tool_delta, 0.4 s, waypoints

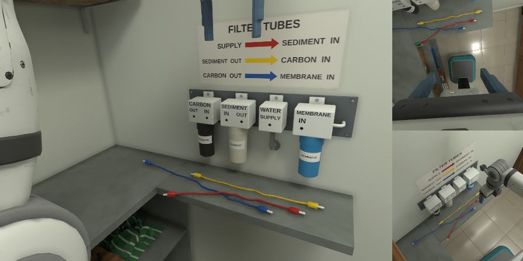R 69 -9 507, 0 100 0, 81 0 -58, 92. Camera 483, -2 35 94, 100 6 0

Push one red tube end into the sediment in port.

R505453584497500461471
